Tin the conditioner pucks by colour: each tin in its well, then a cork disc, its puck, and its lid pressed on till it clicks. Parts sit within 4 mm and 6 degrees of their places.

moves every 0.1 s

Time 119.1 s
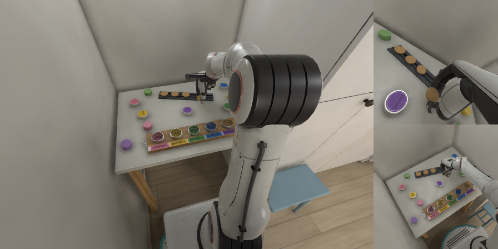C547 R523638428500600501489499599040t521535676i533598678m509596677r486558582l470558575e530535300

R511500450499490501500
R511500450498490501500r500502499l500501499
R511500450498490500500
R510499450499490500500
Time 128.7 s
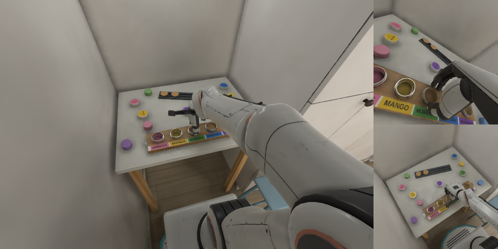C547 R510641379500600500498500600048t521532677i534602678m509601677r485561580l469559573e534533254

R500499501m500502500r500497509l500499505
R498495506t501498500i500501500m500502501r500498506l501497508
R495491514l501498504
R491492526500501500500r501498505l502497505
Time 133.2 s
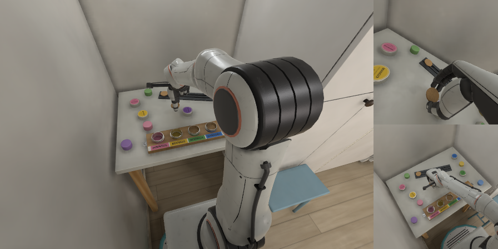C547 R486638414500600501493499600040t521535677i534597678m509596677r486560580l469560572e524533291

R504499448498495500500
R504499449498496500500
R504500449498496500500
R504500450499495500500
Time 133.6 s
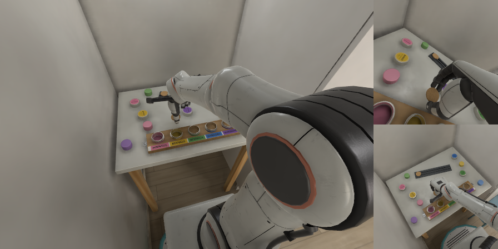C547 R488638392500600501487499599040t521535677i534597678m509596677r486560580l469560572e531531271

R503500455498495500500
R502500461498496500500
R502500472
R501501482498499500500
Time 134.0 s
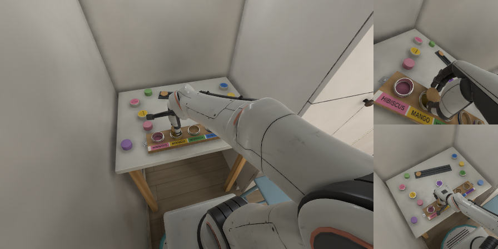C547 R489638375500600502481499598040t521535677i534597678m509596677r486560580l469560572e538533256

R500501493498499500500
R500500498t502507499i499496499m500499500
Rt502506499r499500501l501499501
Rr499500502l501499502
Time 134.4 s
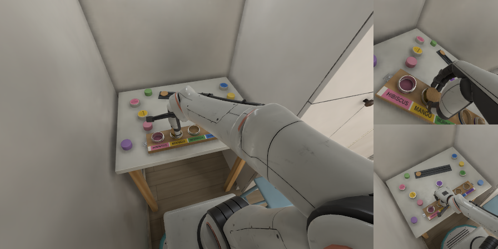C547 R489638373500600500480500598041t522535677i534597678m509596678r486560580l469560572e538533255

Rt501506499
R501502501t500507499
R500504501
R500505501t501508498i499495499m500498499r500501499l500500499
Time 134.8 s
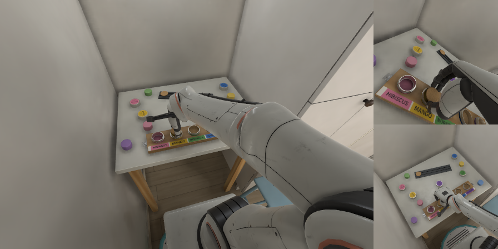C547 R489639373500600500480500598041t522535677i533597678m509596678r485560582l469559574e538533256

R500504500t501506499i500496500m500498500
R501503500t500502500i500499500m500499500r500500499l501500500
R501502500t500499500i500501500m500501500r500499501l500500501
Rt500499500m500502500
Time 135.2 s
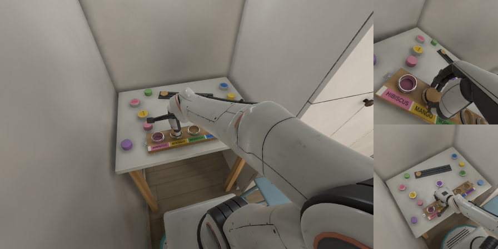C547 R488640374500600500480500598042t522534677i534598678m509596678r486560581l469559574e537533256

Rt500498500i500502500m500503500
Rt500497500i500502500m500503500l501500500
Rt500497500i500503500m500503500
Rm500503500r500499503l501500502
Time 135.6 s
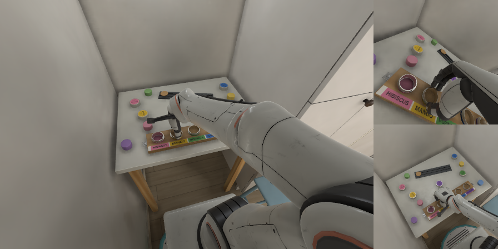C547 R489641373500600500480500598048t522531677i534601678m509600678r486560582l469559574e537533256

Rr500498506l500500504
R500499501t500499500i500502500m500502500r500499506l501498507
R498495507r500500505l500499504
R496491515500502500500m500501500r500500503l500499503
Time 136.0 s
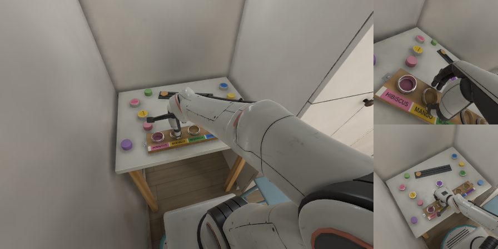C547 R488640375500600500480500598052t522530677i534603678m509603678r486558589l469557581e537532257

R493492529500503500500r500500503l500500502
R489496541500504500500r500500503
R488499549500504500500l501500502
R487500551501504500500r500499502l501499501
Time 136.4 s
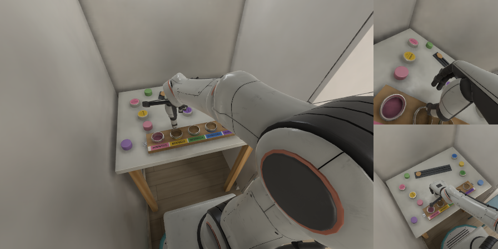C547 R484638391500600499486501599052t522530677i534604678m509603678r486558592l469557583e530531273

R487500551501505500500l501499501
R486499551502505500500l501499501
R486499552502505501500
R487499551502505501500
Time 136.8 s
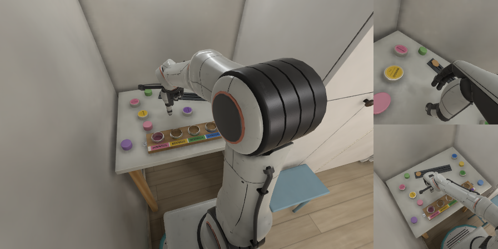C547 R478638413500600498493502600052t522530677i534604678m509603678r486557594l470556584e522533293

R487499552502505500500
R487499551502505500500
R487499552502505500500
R487500551502505500500
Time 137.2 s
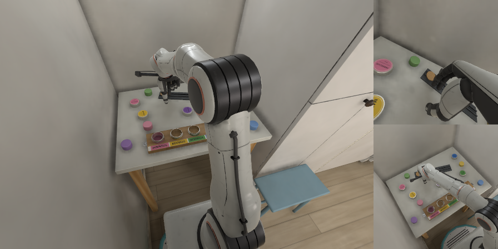C547 R472638436500600498500502600052t522530677i534604678m509603678r486557594l470556584e514542312

R488504547502504500500
R490508541502503500500
R493510529502503501500
R496509517
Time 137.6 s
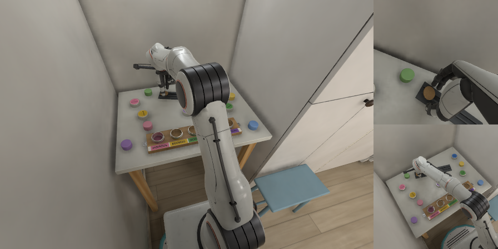C547 R468642453500600498506502600052t522530677i534604678m509603678r486557594l470556584e508553327

R499504508
hold
hold
hold
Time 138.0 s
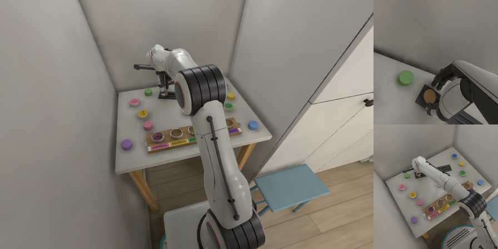C547 R467643456500600499506501600052t522530677i534604678m509603678r486557594l470556584e508554329

hold
hold
R501498499
hold
R501498499
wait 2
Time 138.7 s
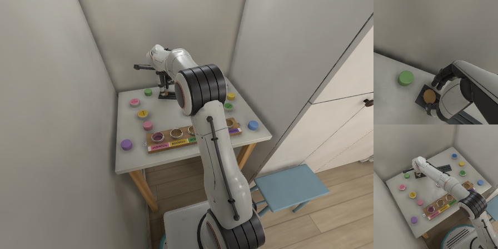C547 R467643456500600500506500600052t522530677i534604678m509603678r486557594l470556584e508554329

R500506499
R500513499t500503500i500496500m500497500
R500514499t500506500i500494500m500495500
R501509499i500494500m500495500
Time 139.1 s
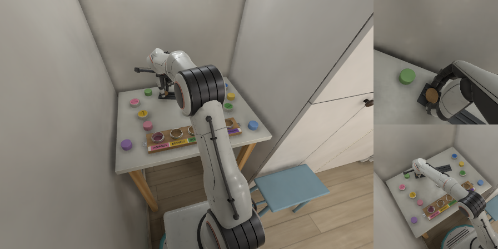C547 R467647456500600500506500600047t522533677i534600678m509601678r486557594l470556584e507555329

Rt500505500i500494500m500495500
Rt500500499i500499500m500499500
Rt500504499i500497499m500499499r500500499
Rt500508499i499496499m500498499r500500496l500500496
R501500499t500508499l501500496
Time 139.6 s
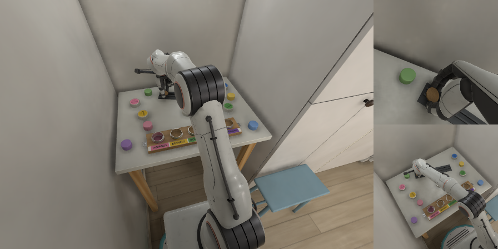C547 R467648456500600500506500600041t521535676i534598678m509597678r486557592l470556583e507555330

R501491499i499495499m500497499r500500496l501501496
R501481497t501507499r500500496l501501496
R501475488r500500496
R501478476500498499500r500501496l500501497
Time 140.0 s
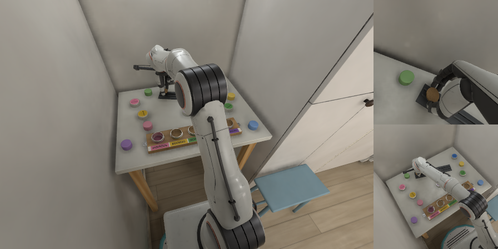C547 R467642453499600500506500600041t521536677i534598678m509597677r486557587l470557578e508552327

R501487463500497499500r500501496l500501497
R501494452500496500500
R501499447499495500500r500501496l500501497
R502499446499495500500
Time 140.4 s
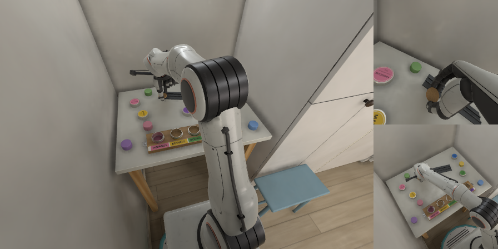C547 R467638435500600501500499600041t521536677i534598678m509597677r486558583l470558574e513542312

R501499446499496500500
R501499445499496500500r499502498l500501499
R501499445498495500500
R501499445498495500500
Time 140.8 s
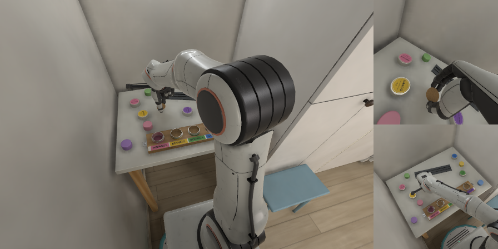C547 R467638412500600501494499600041t521536677i534598678m509597677r486560580l469559573e519534294

R501499445498495500500
R502499445498495499500
R501499445498495499500
R501499446499496500500
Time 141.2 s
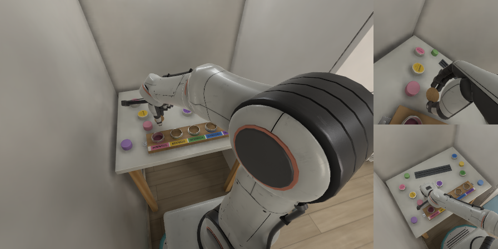C547 R467638391500600501487499599041t521536677i534598678m509597677r486560580l469560572e528531277

R501500450499496500500
R501500457498496500500
R501500470497497500500
R500500481498498500500
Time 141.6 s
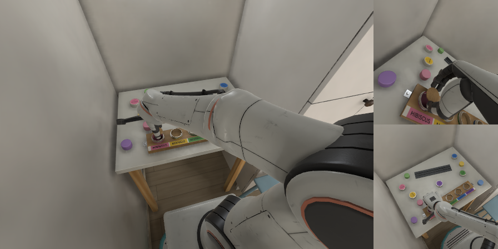C547 R467638371500600502482498598041t521535677i534598678m509597677r486560580l469560572e537532264

R500501491
hold
hold
hold
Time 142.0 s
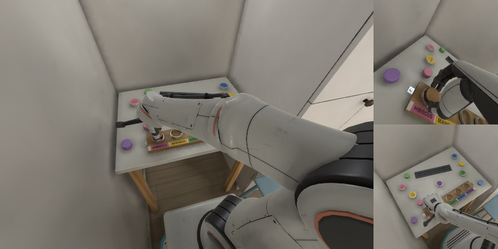C547 R467638368500600500481500598041t521535677i534598678m509597677r486560580l469560572e538532263

hold
hold
R500501500
R500504500
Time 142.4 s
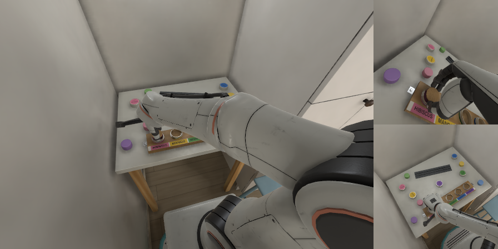C547 R467639368500600500481500598041t521535677i534598678m509597677r486560580l469560572e538532264

R500505500
R500505500t501506499i500496499m500498500r500501499
R501503500t500502500i500499500m500499500
R501502500t500499500i500501500m500501500r500499500
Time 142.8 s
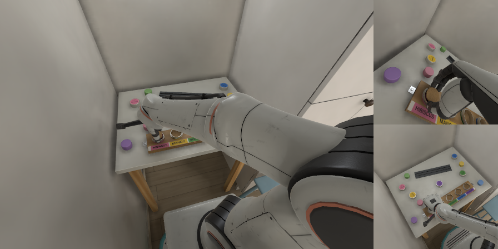C547 R467640368500600500481500598042t521535677i534598678m509597677r486560579l469560572e537532264

Rt500499500i500502500m500502500r500499500
Rt500498500i500502500m500503500
Rt500498500i500503500m500503500
Rt500497500i500503500m500504500
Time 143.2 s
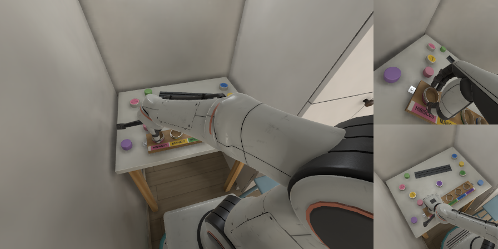C547 R467641368500600500481500598046t521532677i534601678m509599677r486559580l469560572e537531265

Rm500505501
hold
hold
Rm500499500r500499502l501498504
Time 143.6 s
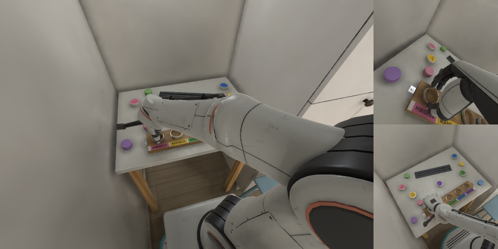C547 R467641368500600500481500598051t521531677i534602678m509603678r486559580l469559572e537531265

R501500500r500498509l500498504
Rr500498507l501497508
Rr500499505l500499505
R500500500r500500503l500500504
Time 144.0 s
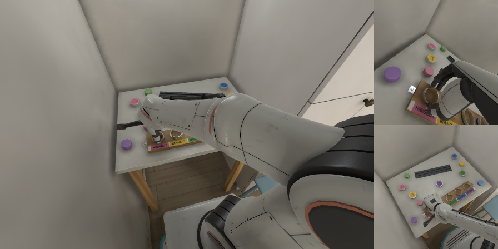C547 R467641368500600500480500598051t521531677i534602678m509602678r486557587l469556580e537531265

Rr500500503l500500502
Rr500500503l501500502
R499496503t500498500i500502500m500502501r500500503l501500502
R495491509r500500503l501500502
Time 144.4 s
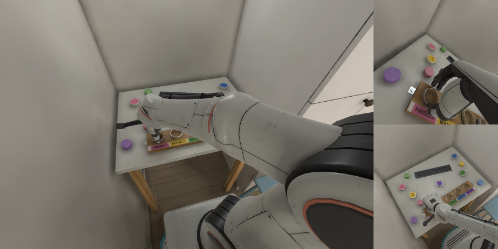C547 R466640369500600500481500598052t521530677i534603678m509603678r486557592l470557583e537531265

R487490519m500502500l500499502
R479494530
R475500536r500500501l500499501
R475503536
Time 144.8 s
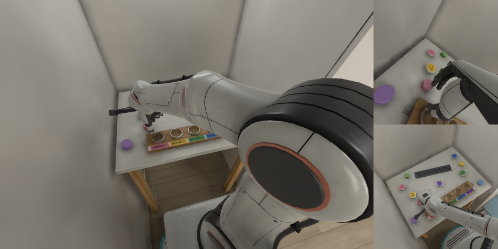C547 R457639382501600499480501598054t521529677i534604678m509604678r486557594l469555585e528531275

R479505529l501500500
R487506519
R494505510
hold
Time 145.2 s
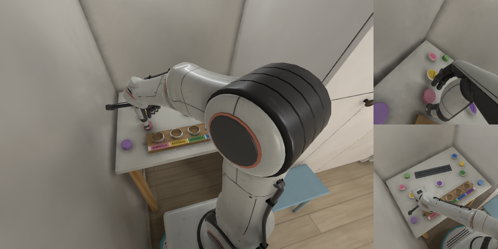C547 R452641389501600499480501598054t521529677i534604678m509604678r486557594l470555585e521532285

R500499501
R501498500
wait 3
R501499499
hold
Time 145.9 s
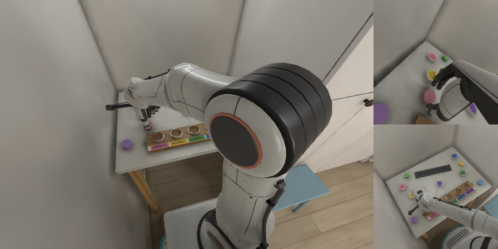C547 R451641390500600500480500598054t521529677i534604678m509604678r486557594l470555585e521532285

hold
hold
R501507499t501506500i500494500m500494500
R501514499m500489500
R501515499t500506500i500494500m500495500
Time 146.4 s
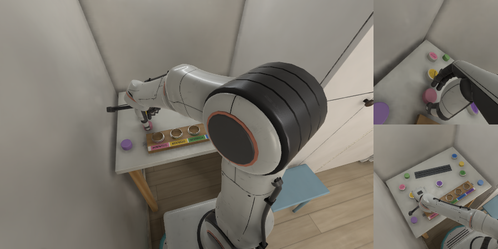C547 R451644389500600500481500598045t521533677i534600678m509599678r486557594l470555585e520532286

R501509499t500505500i500494500m500495500
R501504499t500501500i500499500m500499500
R501501499t500504499i499498499m500497499r500500498l500500499
Rt501507498i499497499m500497499r500500496l501500496
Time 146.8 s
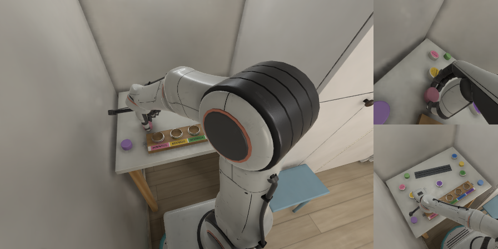C547 R451647389500600500481500598040t521535677i534598678m509596678r486557593l470555584e519532287

Ri499496499r500500496
R501499499t501508498i500495499m500496499r500500496l501501496
R502492498t500505499i500496499m500497499r500500496l501501496
R505484495r500500496
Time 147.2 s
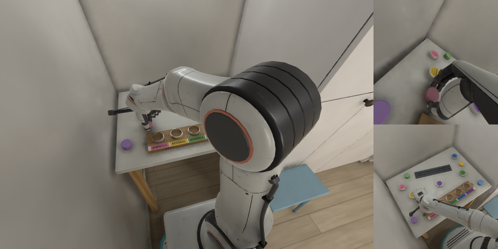C547 R452646389500600500481500598039t521536676i534597678m509595678r486557588l471556579e520532286

R511475487r500501496l500500497
R517472479r499501497l500501498
R523478471
R526488466t501507499r499502498l500501498
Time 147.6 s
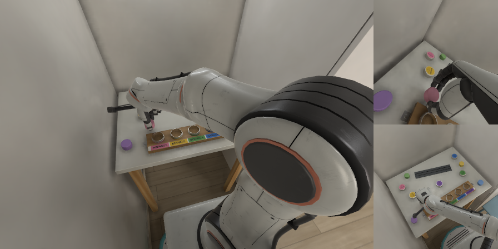C547 R457636382500600501481499598039t521536676i534597678m509595678r486557584l470557576e529531274

R525496468m500496500r500502498l500501498
R521499473t501508498i499496499m500496499r500502498l500501498
R514500482t501508499r500502498l500501498
R508500489r499502498
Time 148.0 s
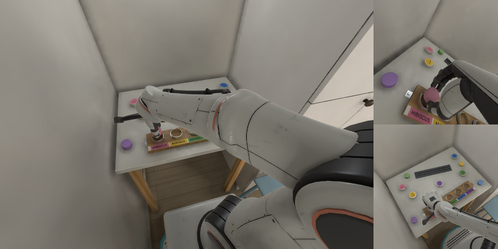C547 R467635369500600501481499598039t521536676i534597678m509595678r486560582l469559574e539532263

R504500495r499502498
Rt501506499i500497500m500498500r500500499
R501500500r500499501l501500501
R501500500499499500500l501499502
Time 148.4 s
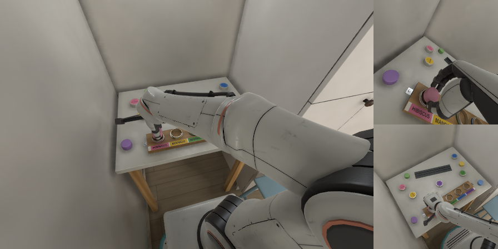C547 R468635368500600500481500598039t522536677i534597678m509595678r486560581l469559573e539532262

Rm500497499r500500502
hold
hold
R500502500
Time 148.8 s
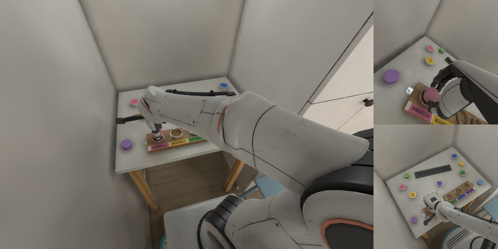C547 R468635368500600500480500598039t522536677i534597678m509595678r486560583l469558575e539532262

R499505500
R499509500
R500512500t500504499i499498499m500498499
R501511500t500501500i500499500m500499500
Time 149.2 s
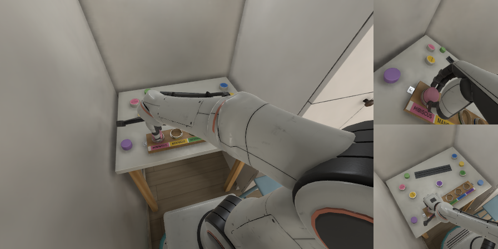C547 R467639368500600499480501598039t522535677i534597678m509595678r486560583l469558575e538532264

R501507500t500499500i500501500m500501500
R501503500t500499500i500502500m500502500
Rt500499500i500502500m500503500
R501502499t500498500i500503500m500504501
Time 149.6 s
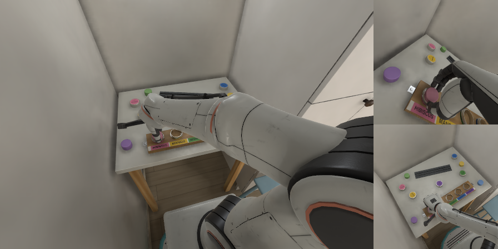C547 R467640368500600500480500598042t522534677i534599678m509595677r486560583l469558575e537532264

Rt500495500i500504500m500509501r500499502l500499502
Rt500497500m500510501r500500504
Rm500509501r500501505l500499502
Rm500502500r499501505l500500502
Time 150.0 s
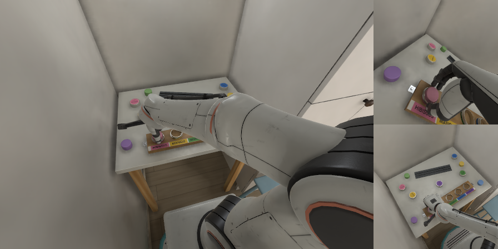C547 R467641368500600500480500598052t521530677i534602678m509604678r486560585l469557577e537532264

Rm500498500r500500503l500500502
R500495500t500499500i500501500m500499500r500500503l501500502
R498487500r500499502l501500502
R491483498500496500500r500499502l501500502
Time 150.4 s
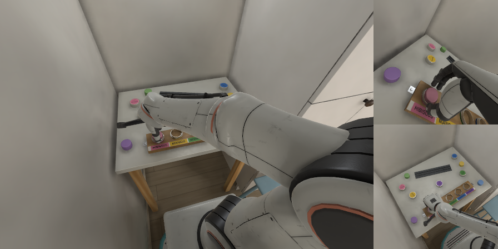C547 R467639368500600500480500598053t521530677i534603678m509604678r486560590l469557580e538532264

R481487495500491500500l500500502
R471494494500486500500r500499501l500500502
R464498492500483500500r500499501l500500502
R460499491500481500500r500499501l501500502
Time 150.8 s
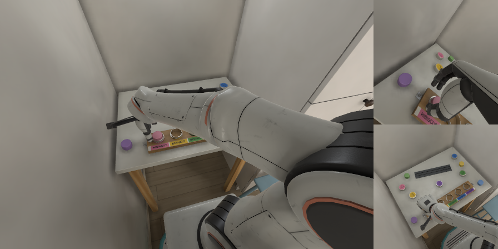C547 R455635365501600500462500592053t521529677i534604678m509604678r486559592l469557582e536531267

R458499491500481501500r500499501
R460503492499482502500r500499501l501499501
R463509492499483502500r500499501l500499501
R470513493500486502500l500499501
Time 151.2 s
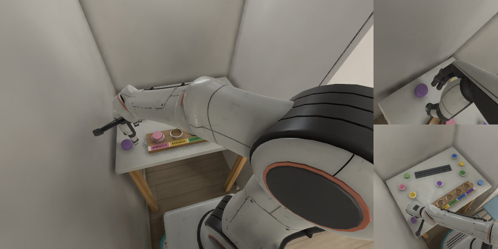C547 R438637362502600500438501578053t521529677i534604678m509604678r486557593l470556584e530531274

R480512495500490502500
R490508498500495502500
R498504499
R501501499
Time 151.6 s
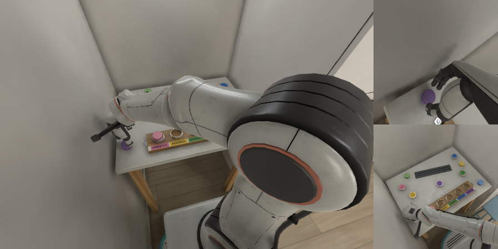C547 R432641361501600500431500572053t521529677i534604678m509604678r486557594l469555584e526531277

hold
hold
R501508500t500506500i500494500m500495500
R501515500
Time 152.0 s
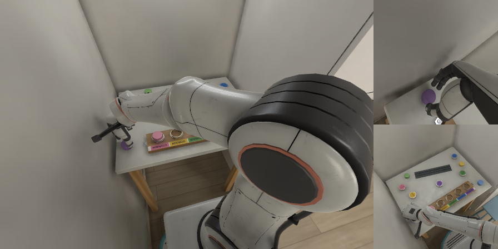C547 R431642361500600500431500572051t521530677i534602678m509603678r486557594l469555584e526531278

R501515500t500506500i500494500m500495500
R501509500t500505500i500495500m500495500
Rt500500499i499499500m500499500
Rt500504499i499498499m500499499r500500499l501500499
